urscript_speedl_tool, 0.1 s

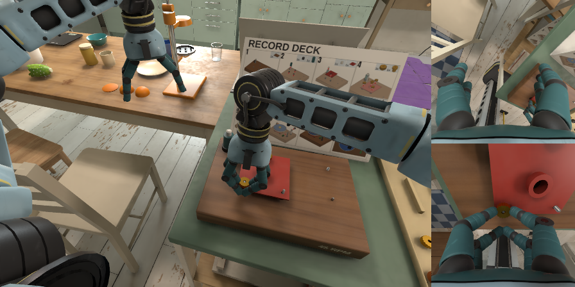R 63 409 264, -5 98 -20, 97 0 -24, 17, tips 19 -16 130, 19 17 131, -19 5 127, -19 -6 127. L -150 277 459, -1 100 0, 95 1 32, 112, tips 19 66 131, 19 -66 131, -19 -66 131, -19 66 131. Base. Camera 492, 0 72 70, 100 0 0

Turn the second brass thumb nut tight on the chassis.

speedl(in_tool([0.000, -0.034, -0.001, 0.39, 0.00, 1.87]), a=5) # right
rq_move(249) # right
set_thumb([0.000, 0.000, 0.000]) # right
set_index([0.000, 0.012, 0.013]) # right
set_middle([0.000, 0.010, 0.001]) # right
set_ring([0.000, -0.011, 0.001]) # right
speedl(in_tool([0.000, 0.000, 0.000, 0.00, 0.00, 0.00]), a=5) # left
rq_move(0) # left
set_thumb([0.000, 0.000, 0.000]) # left
set_index([0.000, 0.000, 0.000]) # left
set_middle([0.000, 0.000, 0.000]) # left
set_ring([0.000, 0.000, 0.000]) # left
set_base([0.000, 0.000, 0.00])
